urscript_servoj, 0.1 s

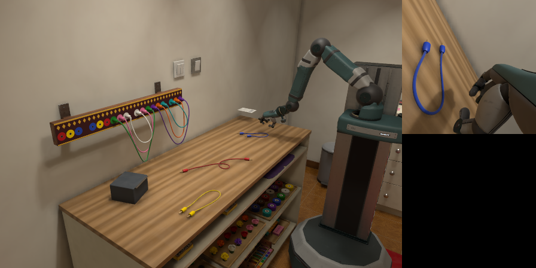R joints 100 47 119 -40 -22, -33 -554 851, -27 -27 -92, 13 -96 24, 15, tips 17 25 107, 17 68 108, 6 44 74. Torso joints 666. Base. Camera 1657 188 1506, -74 -56 -37, -60 80 0
servoj([1.7409, 0.8231, 2.0767, -0.6948, -0.3760])
rq_move(214)
set_thumb([0.017, 0.025, 0.107])
set_index([0.017, 0.068, 0.108])
set_middle([0.006, 0.044, 0.074])
set_torso([0.666])
set_base([0.000, 0.000, 0.0000])

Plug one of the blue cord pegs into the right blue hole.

servoj([1.7756, 0.8195, 2.0578, -0.6538, -0.1174])
